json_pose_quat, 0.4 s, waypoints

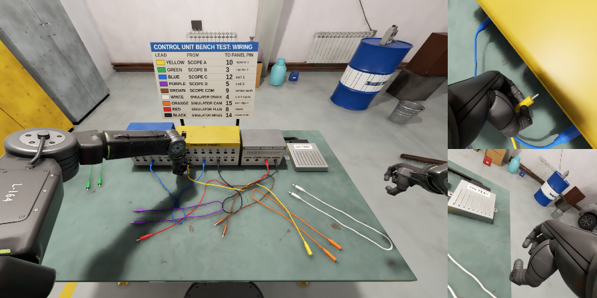R 383 -489 187, 2 5 -100, 87 -50 0, 13, tips 14 21 90, 14 58 92, 6 36 62, -8 34 55, -18 33 50. L 556 153 32, 9 -57 -81, 0 -82 58, 0, tips 15 -29 89, 16 -47 91, 5 -37 53, -9 -36 47, -18 -35 42. Base. Head 0 46. Camera 134 -1 603, 69 0 -72, 0 -100 0
{"right": {"position": [0.383, -0.489, 0.187], "rotation": [0.015, -0.865, -0.501, -0.022], "gripper": 0.013, "thumb": [0.014, 0.021, 0.090], "index": [0.014, 0.058, 0.092], "middle": [0.006, 0.036, 0.062], "ring": [-0.008, 0.034, 0.055], "little": [-0.018, 0.033, 0.050]}, "left": {"position": [0.556, 0.153, 0.032], "rotation": [0.301, 0.953, 0.012, 0.042], "gripper": 0.000, "thumb": [0.015, -0.029, 0.089], "index": [0.016, -0.047, 0.091], "middle": [0.005, -0.037, 0.053], "ring": [-0.009, -0.036, 0.047], "little": [-0.018, -0.035, 0.042]}, "base": [0.000, 0.000, 0.000], "head": [-0.001, 0.802]}

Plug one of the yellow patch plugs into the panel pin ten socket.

{"right": {"index": [0.014, 0.058, 0.091], "middle": [0.006, 0.036, 0.061], "little": [-0.018, 0.033, 0.049]}, "left": {"position": [0.573, 0.154, 0.033], "rotation": [0.301, 0.953, 0.012, 0.045], "thumb": [0.018, -0.049, 0.076], "index": [0.021, -0.027, 0.074], "middle": [0.005, -0.038, 0.053]}}
